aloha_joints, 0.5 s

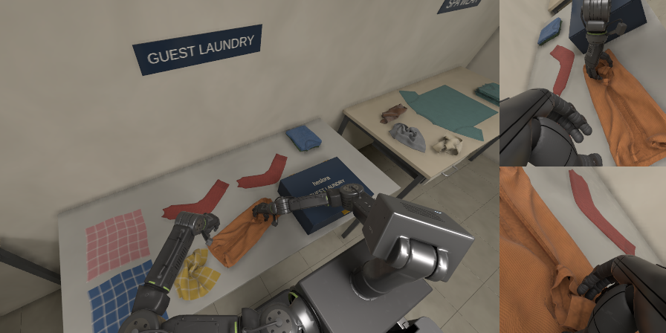R joints 55 31 -92 88 32 -40 46, 515 -49 33, -1 0 -100, 83 55 0, 45, tips 12 11 104, 17 67 105, 4 68 105, -11 70 102, -23 68 91. L joints 75 67 -81 112 92 -60 -20, 465 228 253, -6 12 -99, -46 88 14, 22, tips 13 -22 104, 18 -56 105, 3 -56 105, -11 -57 102, -23 -59 92. Torso joints 827. Base. Camera 86 314 1116, 54 -34 -77, -49 -87 5
[1.317, 1.170, -1.410, 1.960, 1.613, -1.055, -0.350, 0.27, 0.013, -0.022, 0.104, 0.018, -0.056, 0.105, 0.003, -0.056, 0.105, -0.011, -0.057, 0.102, -0.023, -0.059, 0.092, 0.955, 0.538, -1.606, 1.534, 0.554, -0.698, 0.803, 0.55, 0.012, 0.011, 0.104, 0.017, 0.067, 0.105, 0.004, 0.068, 0.105, -0.011, 0.070, 0.102, -0.023, 0.068, 0.091, 0.827, 0.000, 0.000, 0.000]

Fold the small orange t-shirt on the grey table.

[1.317, 1.170, -1.410, 1.960, 1.613, -1.055, -0.349, 0.27, 0.013, -0.022, 0.104, 0.018, -0.057, 0.105, 0.003, -0.057, 0.105, -0.011, -0.057, 0.102, -0.023, -0.058, 0.092, 0.954, 0.538, -1.606, 1.534, 0.554, -0.698, 0.803, 0.37, 0.013, 0.018, 0.104, 0.017, 0.059, 0.105, 0.003, 0.059, 0.105, -0.011, 0.060, 0.102, -0.023, 0.058, 0.091, 0.827, 0.000, 0.000, 0.000]
